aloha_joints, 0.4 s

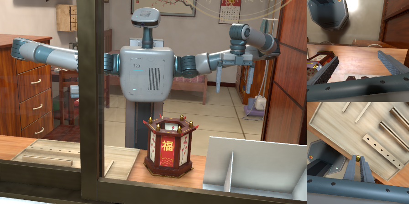R joints 116 59 -112 134 -80 82 53, 439 -288 151, 0 -1 -100, 32 -95 1, 14. L joints 132 64 -105 115 -64 103 -129, 463 377 322, 0 0 -100, 0 100 0, 128. Torso joints 640. Base. Camera 1818 -69 655, -96 6 -28, 5 100 4
[2.305, 1.124, -1.836, 2.011, -1.118, 1.803, -2.244, 1.00, 2.026, 1.031, -1.947, 2.331, -1.399, 1.438, 0.920, 0.11, 0.640, 0.000, 0.000, 0.000]

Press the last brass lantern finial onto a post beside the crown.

[2.305, 1.126, -1.836, 2.013, -1.118, 1.802, -2.244, 1.00, 2.048, 0.657, -1.847, 2.199, -1.254, 1.378, 1.135, 0.00, 0.640, 0.000, 0.000, 0.000]
